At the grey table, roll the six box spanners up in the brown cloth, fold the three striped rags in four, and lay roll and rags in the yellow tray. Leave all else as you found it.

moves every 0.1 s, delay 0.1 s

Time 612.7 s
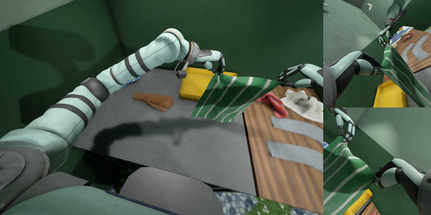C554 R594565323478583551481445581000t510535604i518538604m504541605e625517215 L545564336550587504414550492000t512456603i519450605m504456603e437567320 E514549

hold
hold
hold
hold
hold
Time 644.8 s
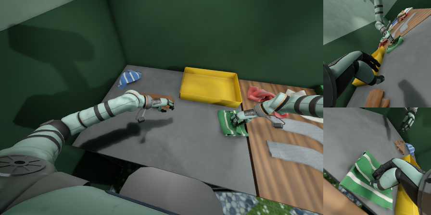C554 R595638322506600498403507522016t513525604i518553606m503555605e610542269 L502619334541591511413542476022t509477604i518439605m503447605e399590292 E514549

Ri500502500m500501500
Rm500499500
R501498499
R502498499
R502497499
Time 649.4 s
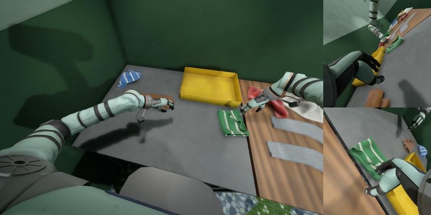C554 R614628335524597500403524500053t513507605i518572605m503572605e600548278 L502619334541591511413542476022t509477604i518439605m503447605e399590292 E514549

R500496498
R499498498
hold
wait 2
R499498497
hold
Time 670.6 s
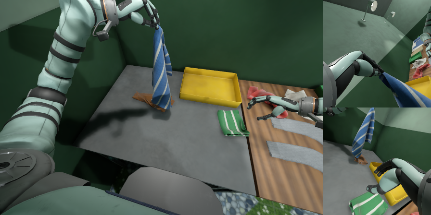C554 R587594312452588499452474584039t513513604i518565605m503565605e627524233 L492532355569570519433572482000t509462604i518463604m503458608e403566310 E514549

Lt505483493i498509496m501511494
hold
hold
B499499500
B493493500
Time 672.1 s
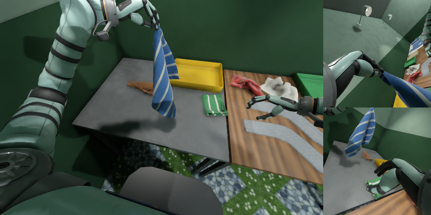C554 R590603316452588499450474583039t513513604i518565605m503565605e630533239 L494540357569570520433572481000t510462605i518463604m506456608e405574311 E514549

hold
hold
hold
hold
L499499500
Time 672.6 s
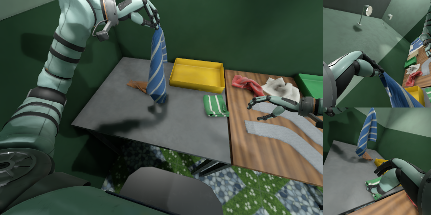C554 R590599314452588498450474583039t513513604i518565605m503565605e631529235 L494537355569570520433572481000t510462605i518463604m506456608e406570309 E514549

hold
hold
hold
R495499500499500501500 L499500497500501500500
R489500502498501503500 L499503497500502500500
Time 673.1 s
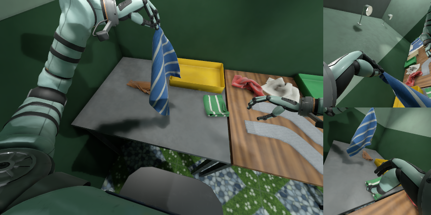C554 R590599314452588498450474583039t513513604i518565605m503565605e631529236 L494537356569570520433572481000t510462605i518463604m506456608e406570309 E514549

R481501506495502505500 L498507498500504500500
R474502509493503507500 L496510498500505500500
R468503511492503509500 L496513498500506500500
R464503512492503510500 L496514497500507500500
R464504512492503510500 L496514496500507501500
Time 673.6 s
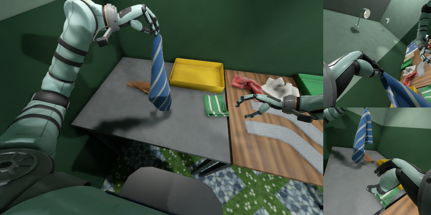C554 R578601319442581491456478587039t513513604i518565605m503565605e629531244 L493542355570570515432572486000t510462605i518463604m507456608e407574308 E514549

R464504512491503510500 L497514496500507501500
R464504511491504510500 L497515496499507500500
R464503511492504509500 L497514497499507500500
R467503511492503509500 L497513497500506500500
R472503509493503508500 L497511497500505500500
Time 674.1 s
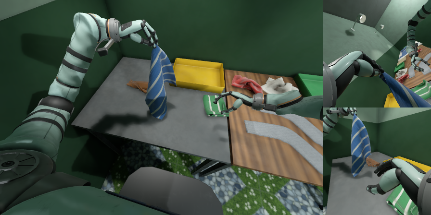C554 R557603325427566482465486593039t513513604i518565605m503565605e624538257 L491551354571570505430571495000t510462605i518463604m507456608e408579306 E514549

R479502506495502506500 L498508497500504501500
R487501503497501504500 L499504497500503501500
R494499501499501502500
L500499499
hold
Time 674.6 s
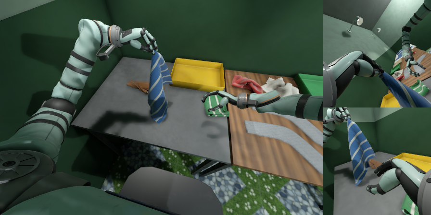C554 R547604329421557479469492595039t513513604i518565605m503565605e621543264 L491556353571570500430571500000t510462605i518464603m507456608e409581305 E514549

hold
hold
hold
L500499498
hold
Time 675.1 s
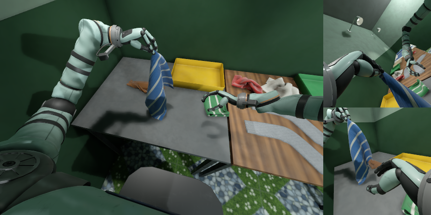C554 R547604329421557479469491595039t513513604i518565605m503565605e621543264 L491556353571571500429571500000t510462605i518464603m507456608e409581306 E514549

L500498498
hold
hold
hold
hold
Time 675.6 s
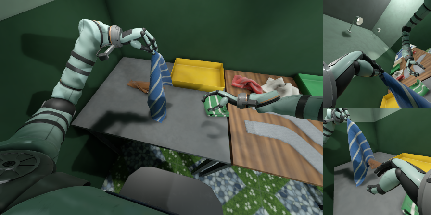C554 R547604329421557479469491595039t513513604i518565605m503565605e621543264 L491556353571571500429571500000t510462605i518464603m507456608e409581306 E514549

hold
hold
hold
hold
hold
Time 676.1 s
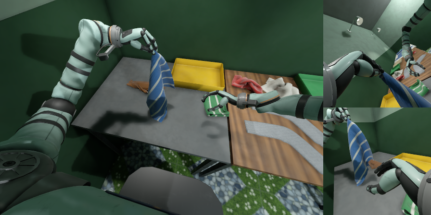C554 R547604329421557479469491595039t513513604i518565605m503565605e621543263 L491556353571571500429571500000t510462605i518464603m507456608e409581306 E514549

hold
hold
hold
hold
hold
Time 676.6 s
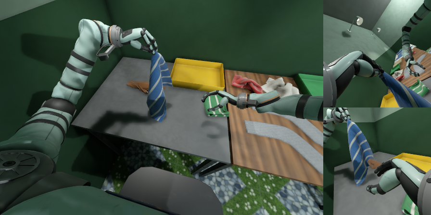C554 R547604329421557479469491595039t513513604i518565605m503565605e621543264 L491556353571571500429571500000t510462605i518464603m507456608e409581306 E514549

hold
hold
hold
hold
hold
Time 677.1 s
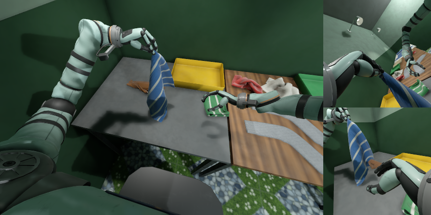C554 R547604329421557479469491595039t513513604i518565605m503565605e621543264 L491556353571571500429571500000t510462605i518464603m507456608e409581306 E514549

hold
hold
hold
hold
hold
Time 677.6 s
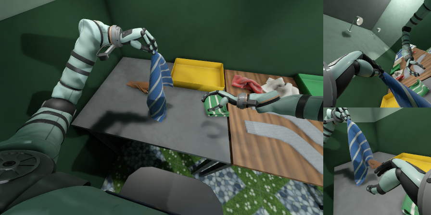C554 R547604329421557479469491595039t513513604i518565605m503565605e621543263 L491556353571571500429571500000t510462605i518464603m507456608e409581306 E514549

hold
hold
hold
hold
hold
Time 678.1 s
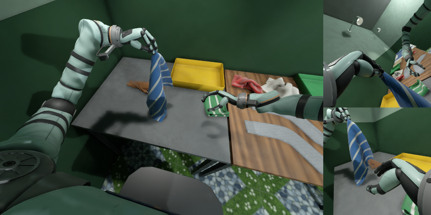C554 R547604329421557479469491595039t513513604i518565605m503565605e621543264 L491556353571571500429571500000t510462605i518464603m507456608e409581306 E514549

hold
hold
hold
hold
hold
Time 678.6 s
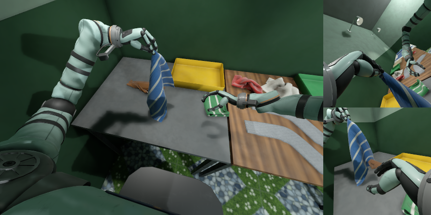C554 R547604329421557479469491595039t513513604i518565605m503565605e621543264 L491556353571571500429571500000t510462605i518464603m507456608e409581306 E514549

hold
R497498504500501501500
R493498510499503502500
R489498517498505503500
R484497524498507505500
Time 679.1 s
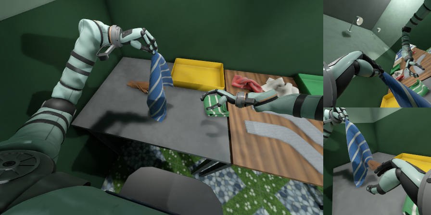C554 R546604331419556480471492595039t513513604i518565605m503565605e620544265 L491556353571571500429571500000t510462605i518464603m507456608e409581306 E514549

R480497530497509506500
R479497533497510507500
R478497534497510507500
R478497533497511507500
R478497532497510507500
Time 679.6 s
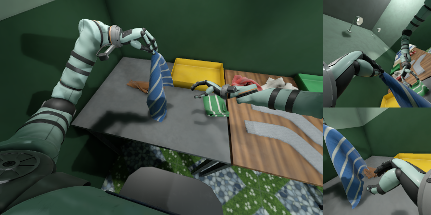C554 R535603348411545490487495599039t513513604i518565605m503565605e611551275 L491556353571571500429571500000t510462605i518464603m507456608e409581305 E514549

R478498531497509507500
R477500526498508505500
R477502519499506503500
R477504512500504502500
R479506507500502501500
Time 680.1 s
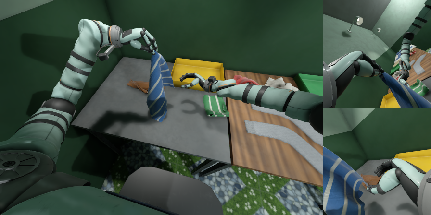C554 R522603364406535501502500600039t513513604i518565605m503565605e598560283 L491556353571571500429571500000t510462605i518464603m507456608e409581305 E514549

R481506504
R483505502
R486503500
R488502499
R492502499
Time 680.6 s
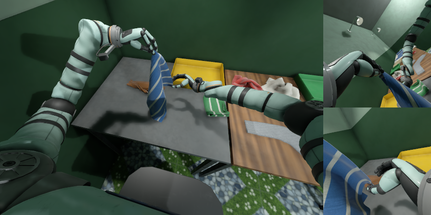C554 R512607367406534503503500600039t513513604i518565605m503565605e590565286 L491556353571571500429571500000t510462605i518464603m507456608e409581305 E514549

R496501498
R498499498
hold
hold
hold
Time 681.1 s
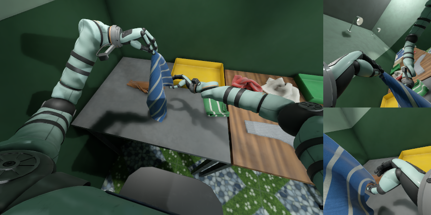C554 R509608367406534503503500600039t513513604i518565605m503565605e588567287 L491556352571571500429571500000t510462605i518464603m507456608e409581305 E514549

hold
hold
R501498497
hold
R501498498
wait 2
Rt500503500i500498500m500497500
Rt500505500i500495500m500495500
Rt500505500m500495500
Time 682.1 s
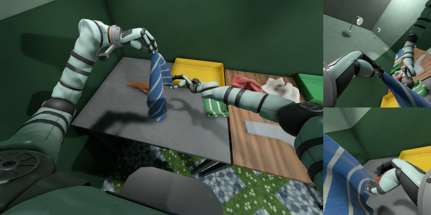C554 R509608367406534503503500600037t513514604i517565605m503564605e589567286 L491556353571571500429571500000t510462605i518464603m507456608e409581305 E514549

Rt500505500i500496500m500495500
Rt500504500i500496500m500495500
Rt500504500i500496500m500495500
Rt500504500i500496500m500495500
Rt500504500i500496500m500495500
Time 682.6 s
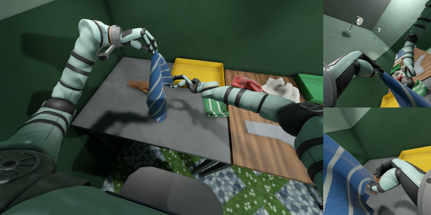C554 R509608367406534503503500600025t513520604i517558605m503557605e589567286 L491556353571571500429571500000t510462605i518464603m507456608e409581305 E514549

Rt500504500i500496500m500495500
Rt500504500i500496500m500495500
Rt500504500i500496500m500495500
Rt500504500i500496500m500495500
Rt499504500i500496500m500495500
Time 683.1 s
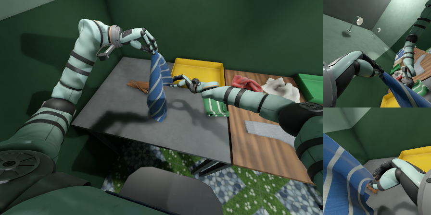C554 R509608367406534503503500600012t513526604i517552605m503549605e589567286 L491556353571571500429571500000t510462605i518464603m507456608e409581305 E514549

Rt499504500i500496500m500495500
Rt500505500i500495500m500495500
Rt500505500i500495500m500494500
Rt500505500i500495500m500494500
Rt500505500i500495500
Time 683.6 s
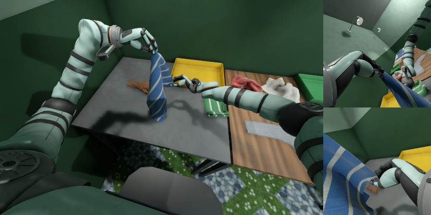C554 R509608367406534503503500600000t513532605i517546605m503542606e589567286 L491556353571571500429571500000t510462605i518464603m507456608e409581305 E514549

Rt500507500i500494499
Rt500503499i500493498
Rt501517494i499489496m501492496
Rt503532486i497480491m501489493
Rt504542478i496475486m502486491
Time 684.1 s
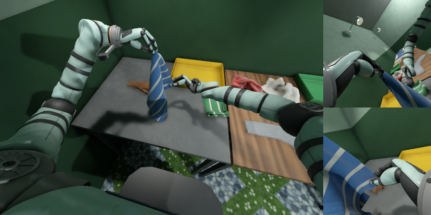C554 R509608367406534503503500600000t513532606i518542606m503540607e589567286 L491556352571571500429571500000t510462605i518464603m507456608e409581305 E514549

R501498497
Ri496476486m501488492
R500499498
R500499498
hold
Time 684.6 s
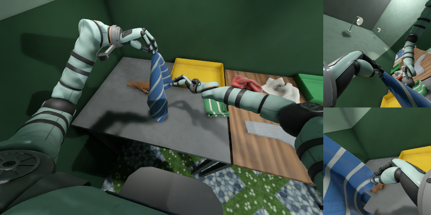C554 R509608367406534503503500600000t514536605i519543606m504536604e589567286 L491556352571571500429571500000t510462605i518464603m507456608e409581305 E514549

R501498497
hold
R500498498
R500498498
hold
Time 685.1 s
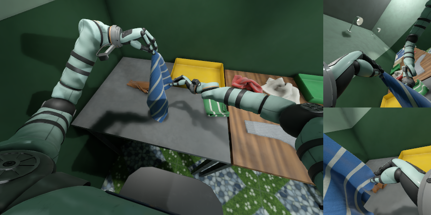C554 R509608366406534503503500600000t514536605i518543606m504536604e589567286 L491556352571571500429571500000t510462605i518464603m507456608e409581305 E514549

hold
hold
hold
hold
hold
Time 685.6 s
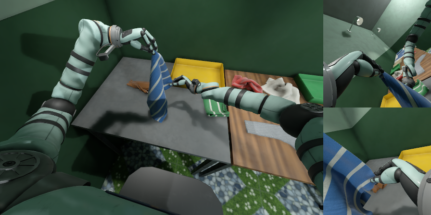C554 R509608366406534503503500600000t514536605i518543606m504536604e589567286 L491556353571571500429571500000t510462605i518464603m507456608e409581305 E514549

hold
hold
R504496497501500498500 L501500499
R509494495502500496500 L501501500500501501500
R516491493503499493500 L501503502
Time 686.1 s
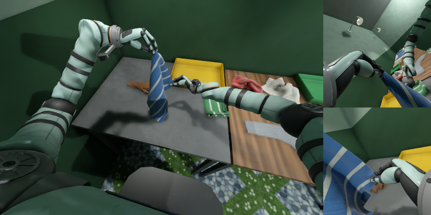C554 R510607366407536503503499600000t514537605i518543606m504536604e592566285 L491556353571571500429571500000t510462605i518464603m507456608e409581305 E514549

R521489491504498489500 L501504503501501502500
R524486489505498487500 L501505504500501503500
R526483489506499486500t504536479 L501506505500501503500
R524480489507499485500 L501506506501501503500
R522478489508498485500 L500505507500501503500
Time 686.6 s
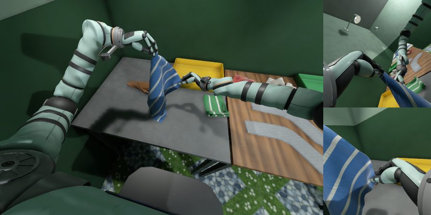C554 R522602362416554506500490600000t514537605i519543606m504536604e601555282 L491559355568573499427568501000t510462605i518464603m507456608e410580307 E514549

R521478490508498485500 L500504507500501502500
R520477491508499484500 L501504507500501502500
R518476490508500485500 L501504507500501503500
R515476490508501485500 L501503506501500503500
R513475491508501485500 L501503505501500503500
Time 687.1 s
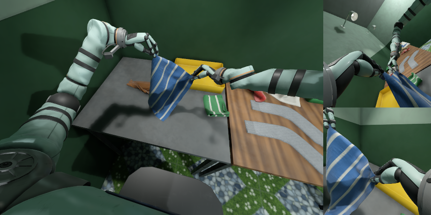C554 R534591357435574515494475597000t514538605i519543606m504535604e609538276 L491563360565576497424565503000t510462604i518464603m507456608e413578309 E514549

R511474492508501485500 L501502505500501503500
R509474492508502485500 L501501505500501503500
R508473492509502485500e498471491 L501502504i498508496
R507473493509503486500e495473493 L501502503501501502500
R505474494509504486500 L501501502501501503500
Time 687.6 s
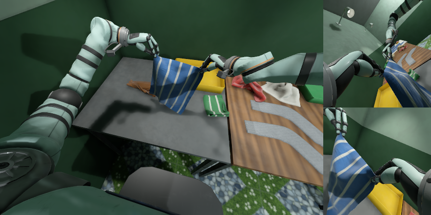C554 R541578354459586531488461592000t513538605i519543606m504535604e610522270 L491565364561579497421561504000t510462604i518464603m507456609e415576311 E514549

R504477494508504487500 L501501501
R502479495507504489500 L500501501500500502500
R501485497506503492500 L500500500500501502500
R501490498504502495500 L501499500
R501495498
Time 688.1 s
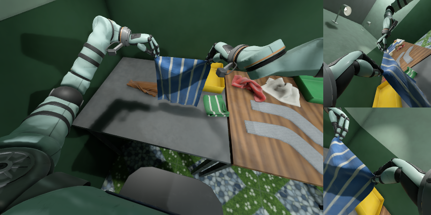C554 R543566352481587546485451586000t513538605i519543606m504535604e608512267 L491567365557582496418558506000t509462604i517463604m507456609e417575313 E514549

L500498499t505481492i499510495
Lt505483493i499509495
hold
Lt505481492i499509495
Lt505483493i499508496
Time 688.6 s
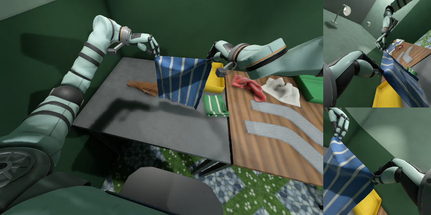C554 R543566352483586547485450585000t513538605i519543606m504535604e608512267 L491567365557582496418558506000t509462604i518464603m507456609e417574313 E514549

R500498499
hold
hold
hold
hold
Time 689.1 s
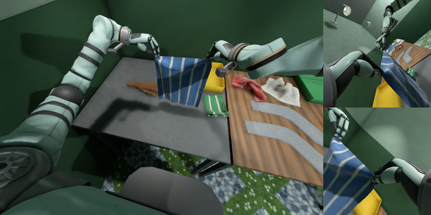C554 R543565352482586547485450585000t513538605i519543606m504535604e608512267 L491567365557582496418557506000t508462604i516464603m507456609e417574313 E514549

hold
hold
hold
hold
hold
